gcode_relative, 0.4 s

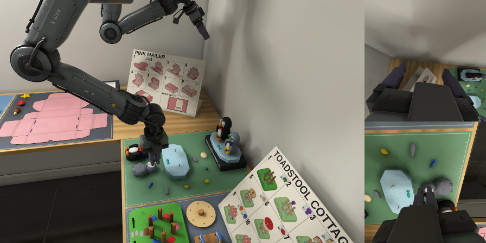R 130 -268 850, 0 0 -100, -97 -23 0, 11. L 409 252 1180, 56 0 -83, 0 -100 0, 94. Base. Camera 107 -920 1514, 15 79 -59, 99 -15 5

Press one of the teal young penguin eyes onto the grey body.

T1 G91 G1 X-4.0 Y3.4 Z-4.2 A0.0 B0.0 C0.0 S0.0
